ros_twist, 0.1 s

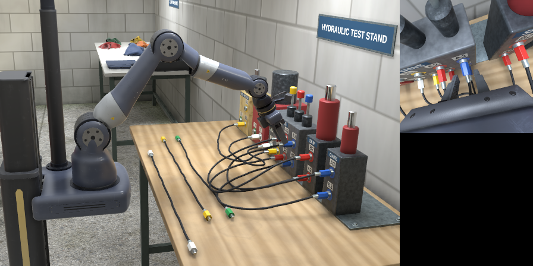R 720 4 159, 50 1 -87, 1 -100 -1, 36. Base. Camera 50 -1508 694, 23 93 -30, 97 -23 2

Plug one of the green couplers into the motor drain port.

twist: {linear: {x: -0.203, y: 0.004, z: 0.035}, angular: {x: 0.00, y: 0.00, z: 0.35}}
gripper: {position: 0.036}
cmd_vel: {linear: {x: 0.000, y: 0.000}, angular: {z: 0.00}}
